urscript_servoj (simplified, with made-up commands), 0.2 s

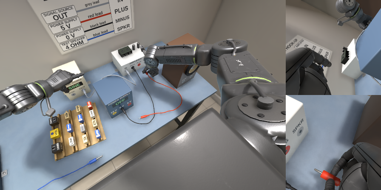R joints 60 54 -86 82 56 -62 140, 559 -340 854, 32 44 -84, -3 -88 -47, 2, tips 16 27 90, 16 46 92, 5 38 53, -8 36 47, -18 35 43. L joints 85 39 -111 97 44 0 16, 567 17 1004, 44 -32 -84, -17 89 -43, 61, tips 13 11 103, 13 -89 104, 5 -37 62, -8 -34 56, -18 -33 50. Torso joints 809. Base. Head -32 57. Camera 113 -38 1465, 45 -29 -84, -53 -85 0
right: servoj([1.0412, 0.9353, -1.5060, 1.4254, 0.9797, -1.0762, 2.4521])
right: rq_move(249)
right: set_thumb([0.016, 0.027, 0.090])
right: set_index([0.016, 0.046, 0.092])
right: set_middle([0.005, 0.038, 0.053])
right: set_ring([-0.008, 0.036, 0.047])
right: set_little([-0.018, 0.035, 0.043])
left: servoj([1.4800, 0.6763, -1.9395, 1.6881, 0.7767, -0.0062, 0.2837])
left: rq_move(62)
left: set_thumb([0.013, 0.011, 0.103])
left: set_index([0.013, -0.089, 0.104])
left: set_middle([0.005, -0.037, 0.062])
left: set_ring([-0.008, -0.034, 0.056])
left: set_little([-0.018, -0.033, 0.050])
set_torso([0.809])
set_base([0.000, 0.000, 0.0000])
set_head([-0.5610, 1.0029])

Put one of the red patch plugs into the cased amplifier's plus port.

right: servoj([1.0399, 0.8993, -1.5035, 1.3493, 0.9881, -1.0498, 2.4086])
right: rq_move(255)
right: set_thumb([0.016, 0.032, 0.088])
right: set_index([0.017, 0.042, 0.089])
right: set_ring([-0.008, 0.035, 0.047])
left: servoj([1.4807, 0.6756, -1.9409, 1.6868, 0.7772, -0.0049, 0.2841])
left: rq_move(63)
left: set_thumb([0.013, 0.010, 0.103])
left: set_index([0.013, -0.088, 0.104])
left: set_little([-0.017, -0.033, 0.049])
set_base([0.000, 0.000, 0.0002])
